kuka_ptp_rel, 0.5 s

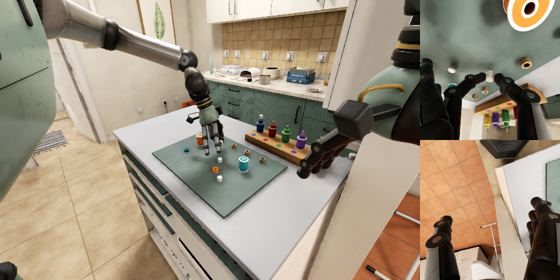R joints 122 40 -119 123 -71 16 80, 445 -189 245, 0 0 -100, 0 100 0, 126, tips 0 -75 145, 23 74 147, 0 74 147, -23 74 147. L joints 69 68 -92 105 -50 -8 -14, 516 319 55, 25 -25 -93, 70 71 0, 11, tips 0 15 145, 23 -93 137, 0 -14 147, -23 -91 138. Torso joints 864. Base. Camera 211 -253 422, 36 79 -49, 90 -44 -5

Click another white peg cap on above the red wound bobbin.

R: PTP_REL {A1 0.10, A2 0.09, A3 0.07, A4 0.32, A5 -0.03, A6 -0.05, A7 0.23}
L: PTP_REL {A1 7.01, A2 -14.28, A3 3.66, A4 -18.72, A5 -9.61, A6 6.41, A7 -1.13}
L: GRIP(0.0)
L: SET_index({index_x 0.0, index_y 1.9, index_z 1.4})
L: SET_ring({ring_x 0.0, ring_y 4.4, ring_z 1.7})
